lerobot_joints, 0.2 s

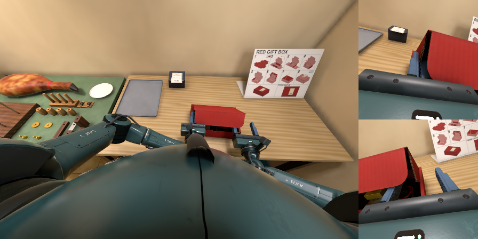R joints 14 56 -70 108 -69 -61 121, 455 -259 116, 100 1 -4, 1 -100 0, 76. L joints 50 7 -111 85 -37 -94 115, 486 -18 116, 100 2 -4, 2 -100 1, 2. Torso joints 467. Base. Head 7 55. Camera 102 9 605, 58 7 -81, 12 -99 0
{"right_j1.pos": 14.3, "right_j2.pos": 55.8, "right_j3.pos": -69.6, "right_j4.pos": 107.8, "right_j5.pos": -68.6, "right_j6.pos": -60.8, "right_j7.pos": 120.7, "right_grip.pos": 69, "left_j1.pos": 50.1, "left_j2.pos": 6.9, "left_j3.pos": -110.8, "left_j4.pos": 84.5, "left_j5.pos": -36.6, "left_j6.pos": -93.8, "left_j7.pos": 114.8, "left_grip.pos": 2, "t1.pos": 467.3, "forward.pos": 0.0, "left.pos": 0.0, "turn_left.pos": 0.0, "pan.pos": 7.0, "tilt.pos": 54.6}

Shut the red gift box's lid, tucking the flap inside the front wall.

{"right_j1.pos": 13.2, "right_j2.pos": 68.0, "right_j3.pos": -69.5, "right_j4.pos": 116.8, "right_j5.pos": -59.6, "right_j6.pos": -55.9, "right_j7.pos": 113.3, "right_grip.pos": 69, "left_j1.pos": 50.0, "left_j2.pos": 7.0, "left_j3.pos": -110.9, "left_j4.pos": 84.6, "left_j5.pos": -37.1, "left_j6.pos": -93.9, "left_j7.pos": 115.4, "left_grip.pos": 0, "t1.pos": 467.4, "forward.pos": 0.0, "left.pos": 0.0, "turn_left.pos": 0.0, "pan.pos": 7.0, "tilt.pos": 54.5}
